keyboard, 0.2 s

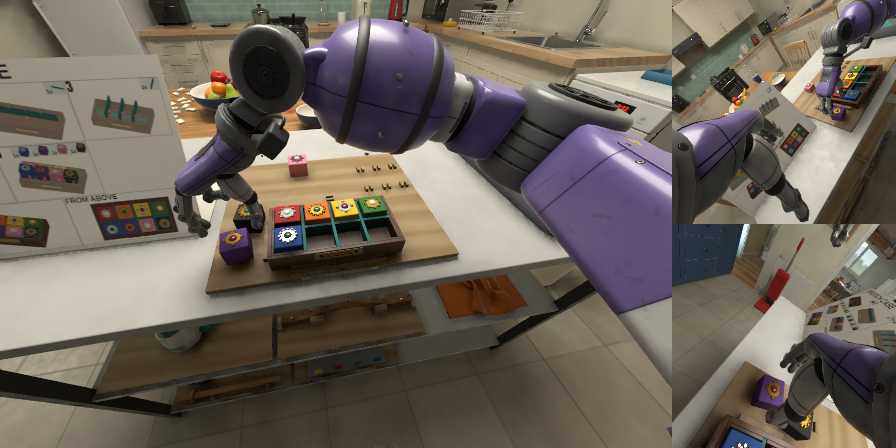R -164 249 239, 0 100 0, -99 0 -12, 65, tips 15 7 125, 24 87 126, 6 87 126, -10 40 66. L -398 60 92, 1 100 0, -26 0 -97, 96, tips 15 12 123, 21 -106 124, 4 -106 125, -13 -107 122. Base. Head -10 46. Camera 335, 0 72 69, 100 0 0

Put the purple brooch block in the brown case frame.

R> a4 f8 q8
